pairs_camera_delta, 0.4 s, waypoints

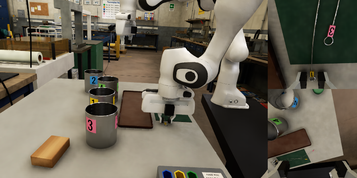R -41 -262 1015, -6 94 33, 34 -29 89, 80. L 128 123 734, -6 94 32, 100 6 -1, 18. Camera 364, 6 -94 -32

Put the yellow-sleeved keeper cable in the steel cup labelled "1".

R: position x=+0 y=+0 z=+0 | L: position x=-1 y=+7 z=+2 rotation rx=+0.1 ry=-0.1 rz=+0.1
